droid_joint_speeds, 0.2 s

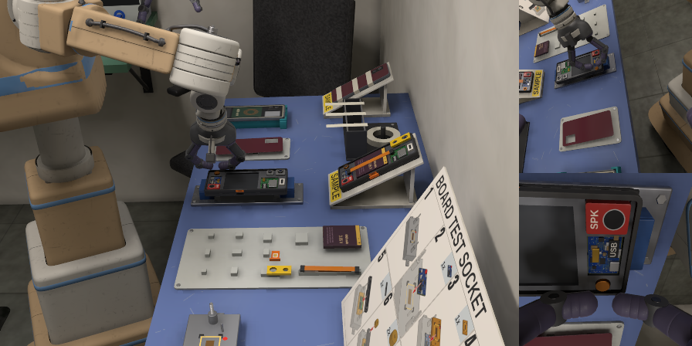R joints 81 51 -110 123 -48 -15 -3, 298 -205 50, 7 35 -94, -92 39 8, 10, tips 0 -14 130, 0 13 130. L joints 72 39 -46 126 -76 17 144, 297 66 301, -10 -74 -67, -83 43 -35, 126, tips 0 75 146, 0 -74 147. Torso joints 586. Base. Camera -22 -1456 800, 27 81 -51, 93 -35 -6

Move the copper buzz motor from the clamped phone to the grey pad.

[-0.21, 0.15, -0.01, 0.05, 0.30, -0.29, -0.14, 0.92, 0.000, 0.000, 0.000, 0.000, 0.000, 0.000, 0.00, 0.00, 0.00, 0.00, 0.00, 0.00, 0.00, 0.00, 0.000, 0.000, 0.000, 0.000, 0.000, 0.000, 0.000, 0.000, 0.000, 0.00]
